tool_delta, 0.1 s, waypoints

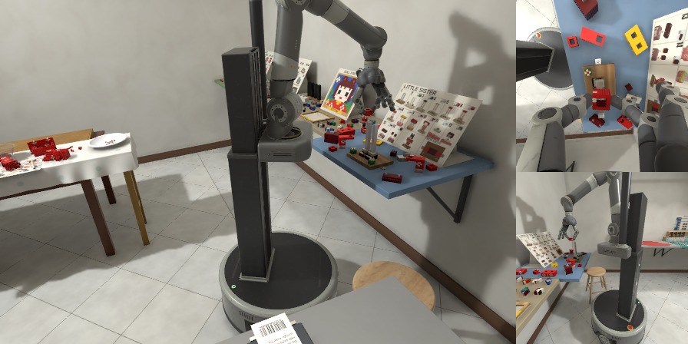R 453 421 1383, 1 100 1, 98 -1 22, 26, tips 0 -27 176, 30 100 175, 0 23 178, -30 100 175. Base. Camera 1427, -3 45 89, 100 7 0

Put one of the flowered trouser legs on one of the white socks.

R477498492501500487485t500508498i500500500m500488496r500500500 B501500500
